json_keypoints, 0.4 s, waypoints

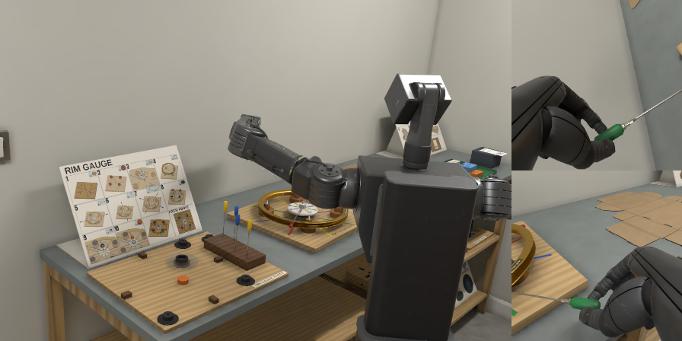R 519 -61 78, 6 69 -73, 100 -8 1, 1, tips 14 30 104, 14 50 105, 6 38 53, -9 36 47, -17 34 44. L 701 452 187, 27 26 -93, -93 33 -18, 2, tips 13 -28 104, 14 -47 105, 5 -38 53, -8 -36 48, -17 -33 44. Base. Camera -1304 340 787, 95 4 -31, 6 -100 7
{"right": {"points": [511.9, -143.1, 165.4, 508.8, -60.0, 78.3, 529.7, -61.8, 78.4], "thumb": [13.5, 30.2, 104.0], "index": [13.5, 49.6, 104.6], "middle": [5.8, 37.9, 52.8], "ring": [-8.5, 36.0, 47.1], "little": [-17.4, 33.5, 43.7]}, "left": {"points": [669.0, 420.8, 298.7, 690.6, 455.5, 185.3, 711.3, 448.2, 189.2], "thumb": [13.1, -27.6, 104.3], "index": [14.1, -47.1, 104.8], "middle": [5.5, -38.0, 53.1], "ring": [-8.5, -36.0, 47.6], "little": [-17.4, -33.2, 44.2]}, "base": [0.0, 0.0, 0.000]}

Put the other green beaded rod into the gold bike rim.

{"right": {"points": [510.6, -143.1, 161.6, 507.4, -59.2, 75.4, 527.4, -60.8, 75.3], "thumb": [14.7, 40.4, 100.8], "index": [15.0, 40.3, 101.3], "middle": [5.8, 37.9, 52.7], "ring": [-8.9, 35.5, 47.1], "little": [-17.4, 34.3, 43.4]}, "left": {"points": [612.0, 525.6, 211.1, 603.2, 537.3, 91.5, 623.1, 536.3, 91.6], "thumb": [13.9, -38.5, 100.8], "index": [15.1, -36.9, 100.8], "middle": [5.5, -37.5, 53.4], "ring": [-8.7, -35.3, 47.1], "little": [-16.9, -33.2, 44.6]}}
